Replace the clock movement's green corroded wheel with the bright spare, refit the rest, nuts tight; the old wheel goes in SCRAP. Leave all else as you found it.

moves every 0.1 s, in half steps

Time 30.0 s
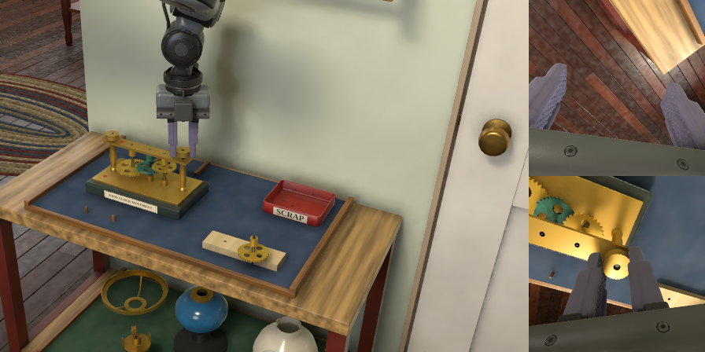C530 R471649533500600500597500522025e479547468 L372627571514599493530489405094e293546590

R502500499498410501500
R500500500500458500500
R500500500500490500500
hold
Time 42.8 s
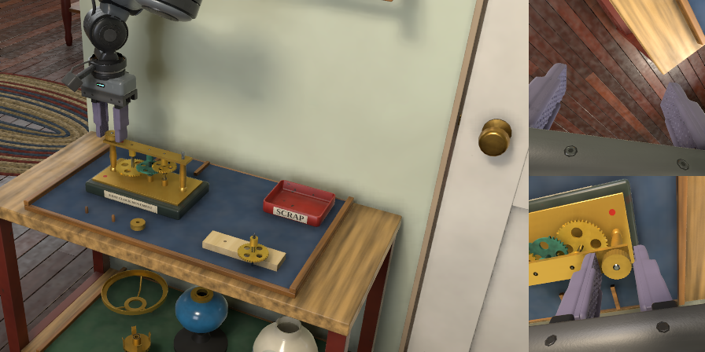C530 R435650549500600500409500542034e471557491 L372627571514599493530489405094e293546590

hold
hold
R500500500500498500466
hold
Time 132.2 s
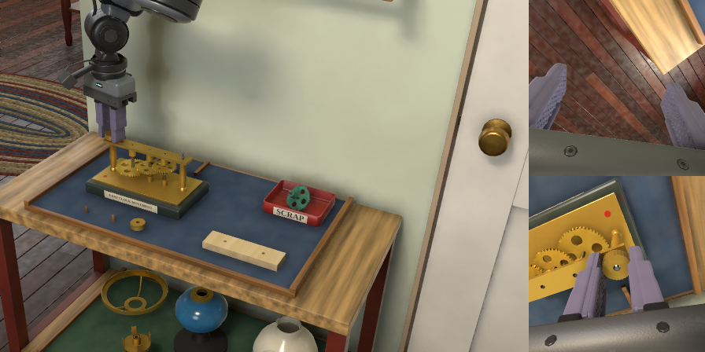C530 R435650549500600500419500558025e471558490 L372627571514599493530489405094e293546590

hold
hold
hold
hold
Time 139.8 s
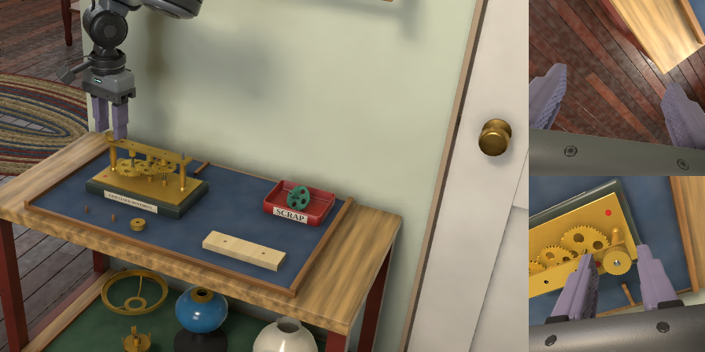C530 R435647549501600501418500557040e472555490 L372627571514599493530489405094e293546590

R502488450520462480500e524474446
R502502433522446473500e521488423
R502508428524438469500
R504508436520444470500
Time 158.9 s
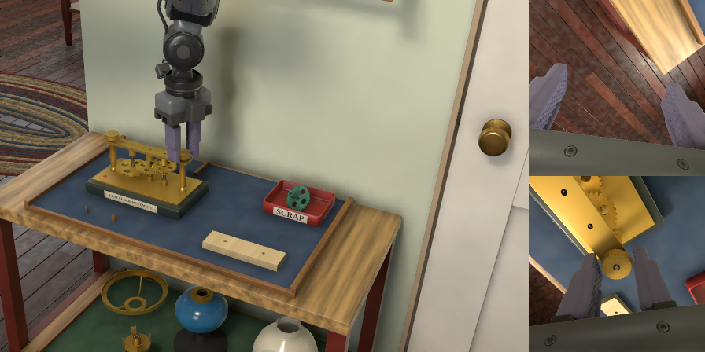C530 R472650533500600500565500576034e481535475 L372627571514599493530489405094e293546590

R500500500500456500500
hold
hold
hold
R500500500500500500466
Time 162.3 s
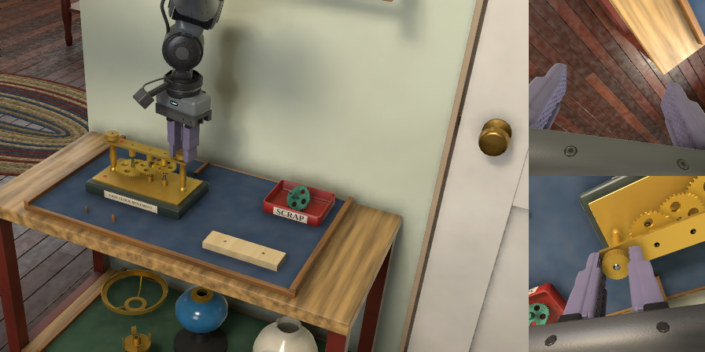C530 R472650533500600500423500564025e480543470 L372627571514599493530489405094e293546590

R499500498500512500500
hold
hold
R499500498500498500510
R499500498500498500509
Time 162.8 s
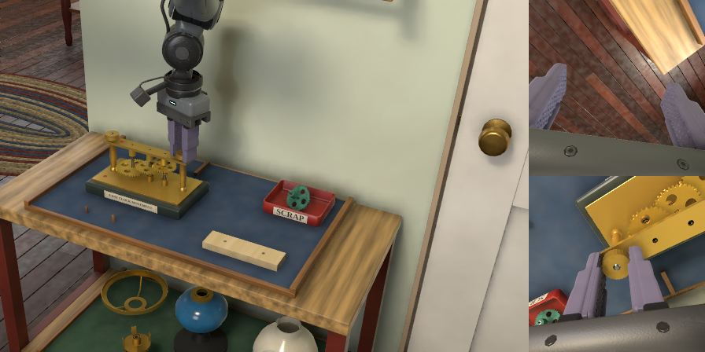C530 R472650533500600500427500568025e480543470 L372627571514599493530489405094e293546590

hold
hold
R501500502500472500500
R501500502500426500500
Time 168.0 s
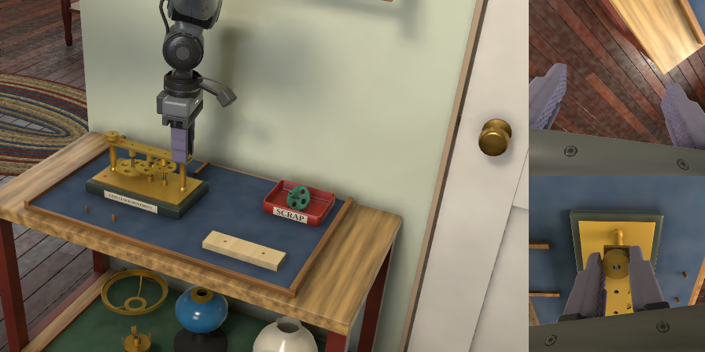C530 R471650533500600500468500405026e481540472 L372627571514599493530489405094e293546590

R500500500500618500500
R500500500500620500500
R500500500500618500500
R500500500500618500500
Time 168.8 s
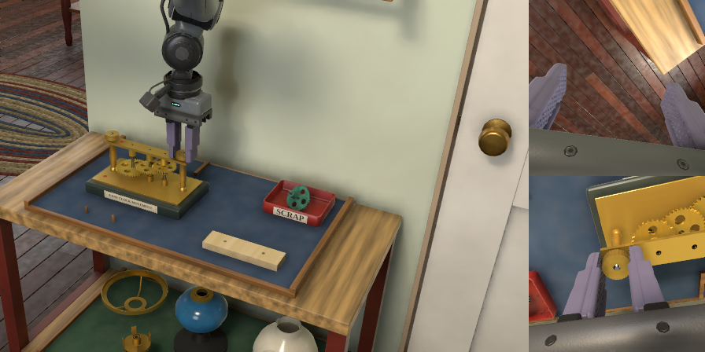C530 R472651533500600500414500551026e480543470 L372627571514599493530489405094e293546590

R500500500500548500500
hold
hold
R500500500500502500516
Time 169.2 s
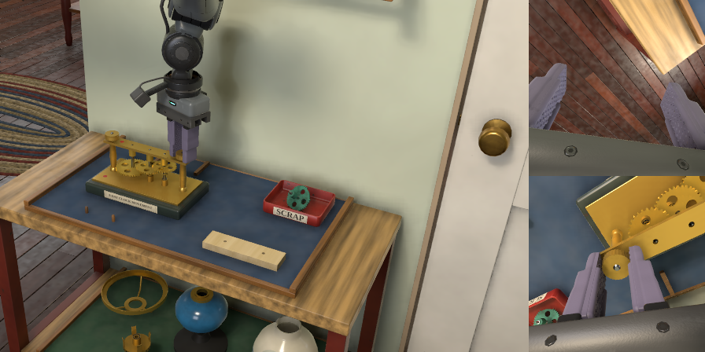C530 R472650533500600500426500567026e480543470 L372627571514599493530489405094e293546590

hold
hold
hold
hold
hold
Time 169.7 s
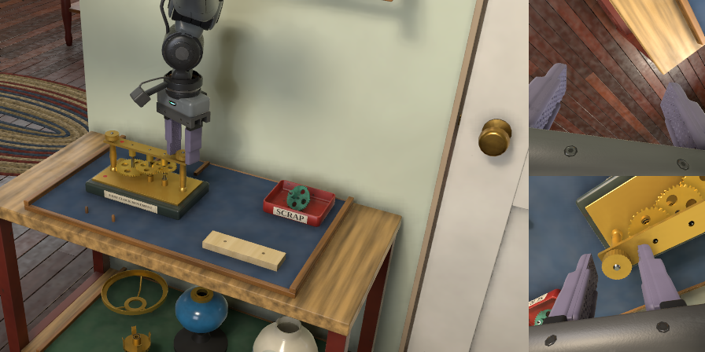C530 R472650533500600500427500568042e480543470 L372627571514599493530489405094e293546590

R500498500
R499482498500496500500
R496466495503490498500
R485460487507468490500
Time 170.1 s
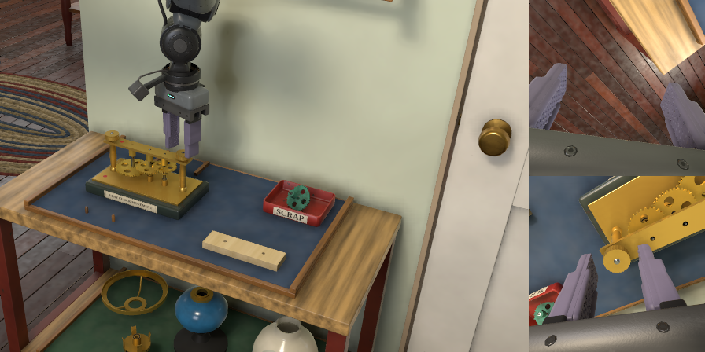C530 R471646532502600502422500563042e480541468 L372627571514599493530489405094e293546590

R471462472513442480500
R458464462512420473500
R450462455507408467500
R447462455502404466500
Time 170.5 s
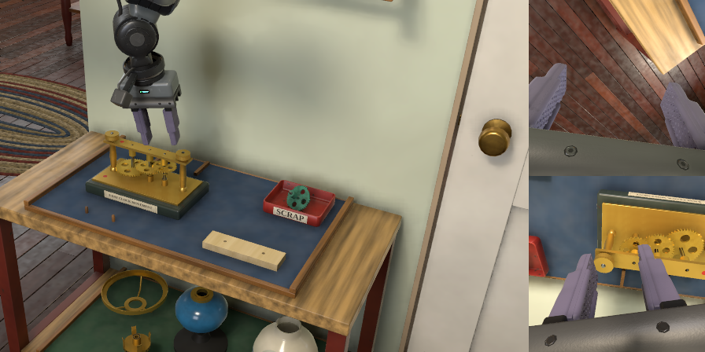C530 R461637524519597515402518507042e481535457 L372627571514599493530489405094e293546590

R449464456496408468500
R458472462493426475500
R470480475495448484500
R485490487495474491500
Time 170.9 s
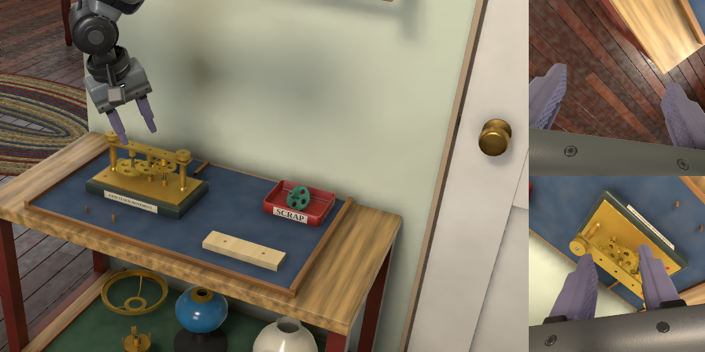C530 R453631516525594523415533459042e480530450 L372627571514599493530489405094e293546590

R496498495498492497500
R498500501
R500500500
hold
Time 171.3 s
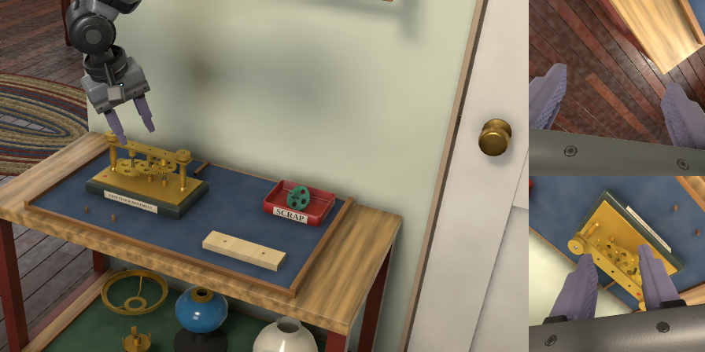C530 R453631516526594522416533458042e480530450 L372627571514599493530489405094e293546590

hold
hold
hold
hold
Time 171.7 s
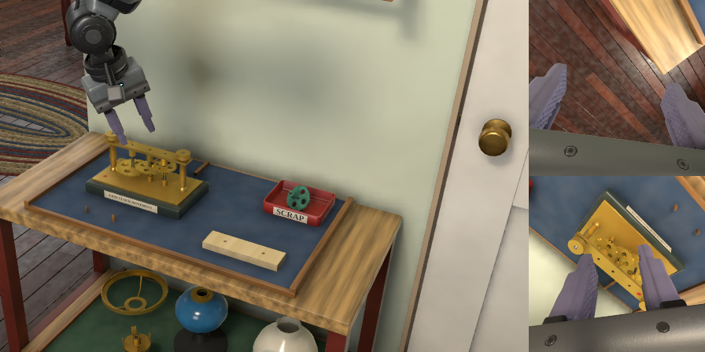C530 R453631516526594522415533458042e480530450 L372627571514599493530489405094e293546590

hold
hold
hold
hold
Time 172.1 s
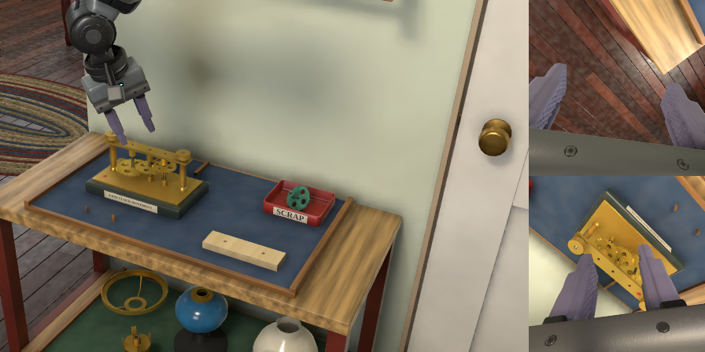C530 R453631516526594522415533458042e480530450 L372627571514599493530489405094e293546590

done
